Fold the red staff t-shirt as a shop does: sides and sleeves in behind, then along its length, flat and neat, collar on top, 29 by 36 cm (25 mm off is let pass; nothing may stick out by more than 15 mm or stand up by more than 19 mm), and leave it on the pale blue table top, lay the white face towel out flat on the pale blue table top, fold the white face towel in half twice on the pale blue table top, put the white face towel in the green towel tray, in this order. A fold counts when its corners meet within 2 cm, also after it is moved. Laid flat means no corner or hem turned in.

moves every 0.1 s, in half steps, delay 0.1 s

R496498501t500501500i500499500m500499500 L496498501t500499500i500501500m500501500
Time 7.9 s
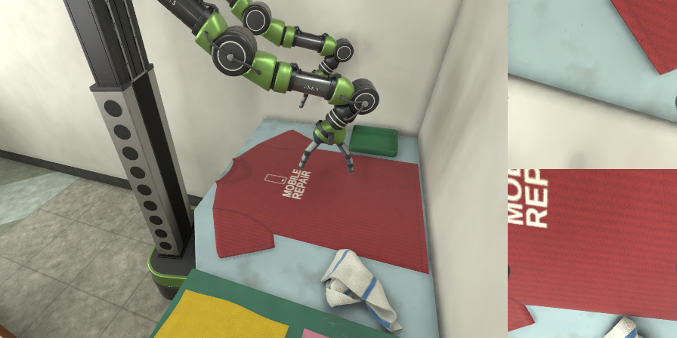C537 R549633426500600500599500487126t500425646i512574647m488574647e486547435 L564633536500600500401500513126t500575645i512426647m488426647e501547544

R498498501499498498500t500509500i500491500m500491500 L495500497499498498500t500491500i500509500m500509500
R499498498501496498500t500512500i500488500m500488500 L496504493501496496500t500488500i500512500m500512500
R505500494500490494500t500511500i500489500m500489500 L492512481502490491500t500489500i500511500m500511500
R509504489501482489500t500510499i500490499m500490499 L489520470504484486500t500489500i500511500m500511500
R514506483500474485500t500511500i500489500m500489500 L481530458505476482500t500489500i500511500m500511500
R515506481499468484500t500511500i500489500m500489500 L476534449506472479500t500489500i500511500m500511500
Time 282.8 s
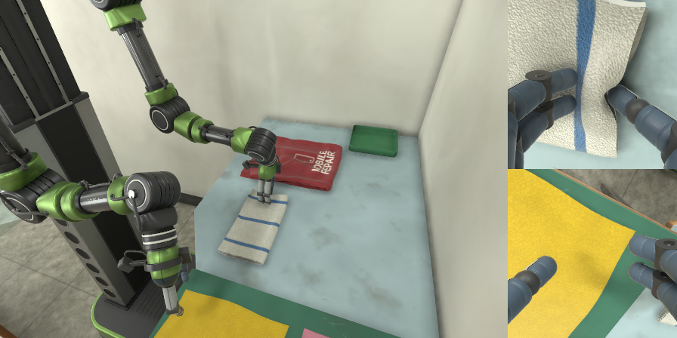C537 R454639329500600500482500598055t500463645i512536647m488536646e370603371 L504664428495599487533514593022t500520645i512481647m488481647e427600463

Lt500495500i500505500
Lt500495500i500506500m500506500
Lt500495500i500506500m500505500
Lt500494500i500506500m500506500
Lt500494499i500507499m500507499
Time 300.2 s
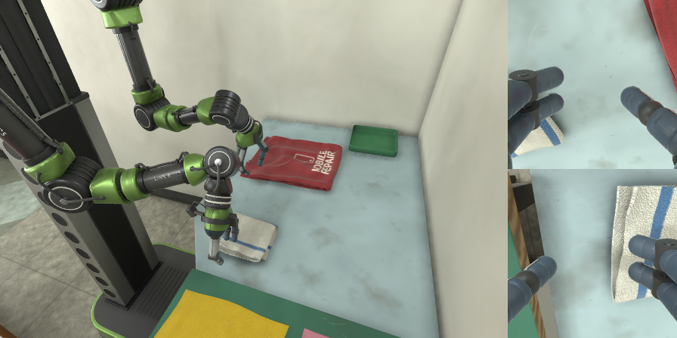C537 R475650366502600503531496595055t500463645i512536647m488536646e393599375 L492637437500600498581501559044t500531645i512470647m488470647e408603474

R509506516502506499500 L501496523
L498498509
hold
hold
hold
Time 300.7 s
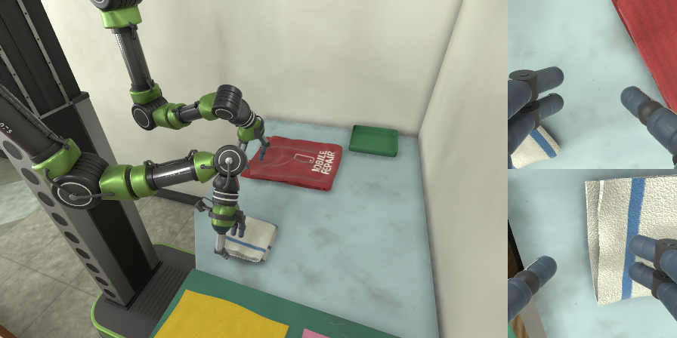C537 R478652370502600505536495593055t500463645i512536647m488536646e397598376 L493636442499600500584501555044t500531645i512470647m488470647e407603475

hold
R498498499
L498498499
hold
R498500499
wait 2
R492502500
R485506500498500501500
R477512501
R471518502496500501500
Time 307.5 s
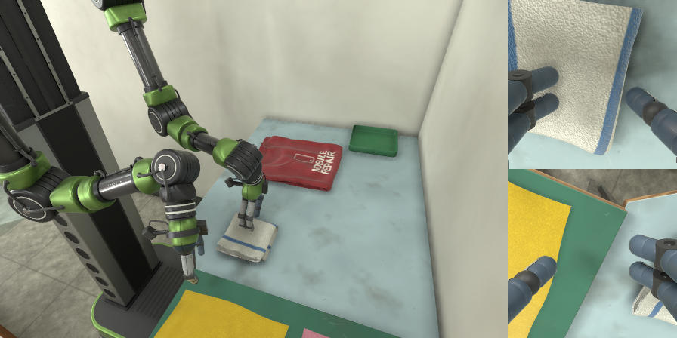C537 R459639346500600500489500599056t500463645i512536647m488536647e374603372 L491660398492598482537520591051t500535645i512466647m488467647e428598453

L498508501
L498508501
L498510501
L498512501
L498512501
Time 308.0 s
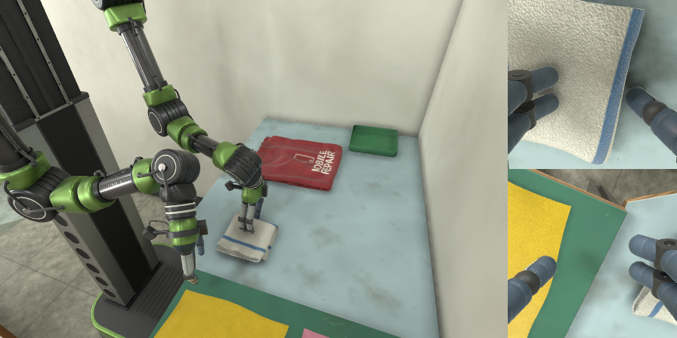C537 R459639346500600500489500599056t500463645i512536647m488536647e374603372 L491662397493598482537519591051t500535645i512466647m488467647e428598453

L498510501
L498508501m500499500
hold
hold
L498506501500502500500t500501501i500499500
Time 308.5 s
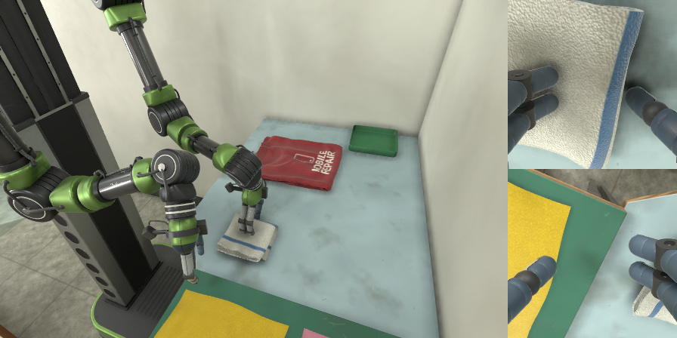C537 R459639346500600500489500599056t500463645i512536647m488536647e374603372 L491664397493598482537519591051t500534645i512466646m488466647e428598453

hold
Lt500502501m500499500
L498506501500500500500
Lt500495500i500505500m500505500
L498506501498500501500
L498506501496500501500
L499506502494500502500t500495500i500505500m500505500
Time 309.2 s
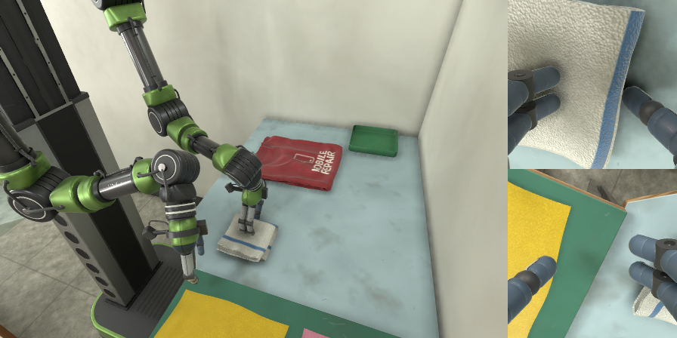C537 R459639346500600500489500599056t500463645i512536647m488536647e374603372 L491664397493598483537519591046t500531645i512468646m488468647e429598453

L499506502494500502500t500495500m500505500
L499506502495500504500i500505500m500505500
L499506502495500504500t500496500i500505500m500505500
L499504502493500504500t500496500i500505500m500505500
L497504503492500502500t500496500i500505500m500506500
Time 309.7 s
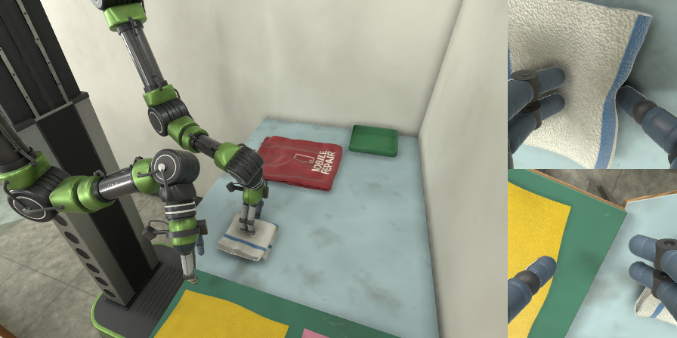C537 R459639346500600500489500599056t500463645i512536647m488536647e374603372 L491664397491597479537523590037t500526645i512472647m488472647e429598453

L497506503492500502500t500496501i500505500m500506500
L497506503492500502500t500496501i500505500m500506500
L497506503491500505500t500496500i500506499m500506499
L497506503491500505500t500495500i500506499m500507499
L497506505489500505500t500495500i500506499m500507499
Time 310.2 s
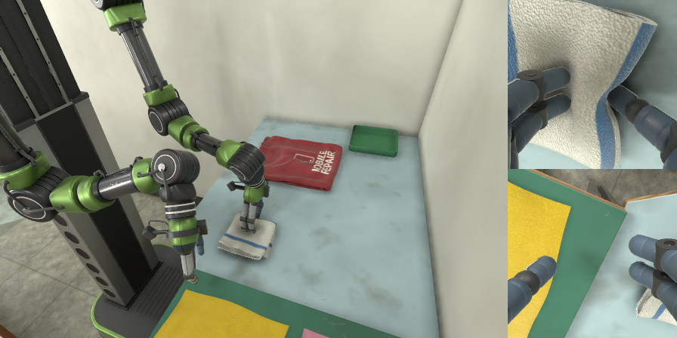C537 R459639346500600500489500599056t500463645i512536647m488536647e374603372 L491664397489596473536529589027t500520645i512476647m488476647e428599455

L497504503487500506500
L497504503485500507500t500496500i500505500m500506500
L497504503485500505500t500495500i500505500m500506500
L497504505487500504500i500506500m500506499
L497504505489500503500t500495500i500506499m500508499
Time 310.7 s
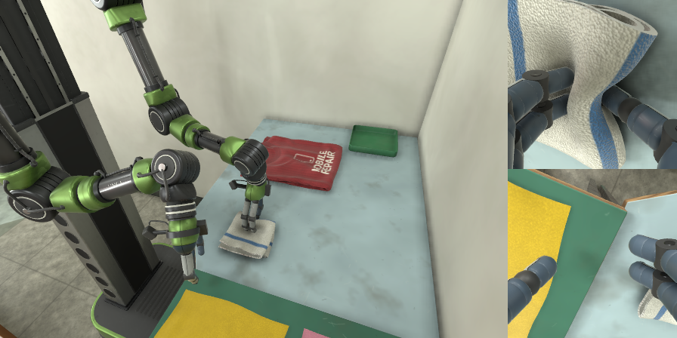C537 R459639346500600500489500599056t500463645i512536647m488536647e374603372 L491664397486592464535539585017t500514645i512478647m488480648e427599457

Lt500495500i500507499
Lt500499500i500508499m500503499
hold
Lt500492497i500508497m500510497
Lt500479489i500518492m500521492
Lt500468480i500527487m500529486
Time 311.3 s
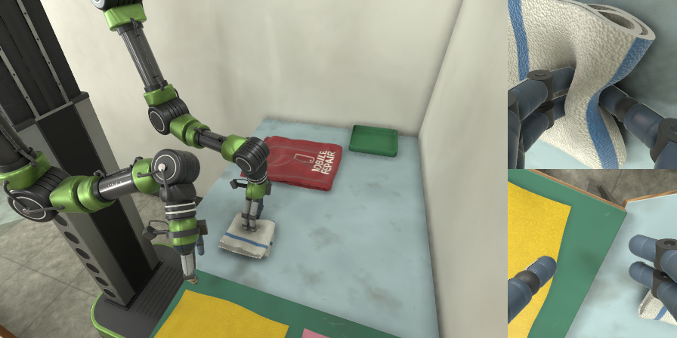C537 R459639346500600500489500599056t500463645i512536647m488536647e374603372 L491664398484590460534543584014t500512646i512481648m488481648e427600459

Lt500468479i500528486m500530485
Lt500471480i500527487
hold
Lt500472481
hold
L498498501
L498496501502500499500
L496488499505498496500
L496480499507498494500i500526488
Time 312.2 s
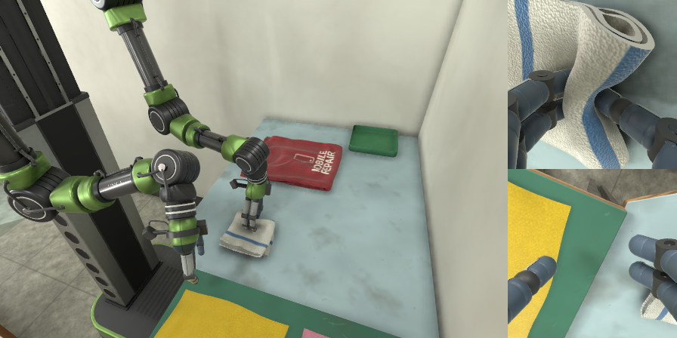C537 R459639346500600500489500599056t500463645i512536647m488536647e374603372 L491664397484590460534543584006t500507643i512483646m488484647e427600459

L495472497508498491500
L495466497509496489500
L494464495509496487500
L494462495509496487500
L495464497509496487500
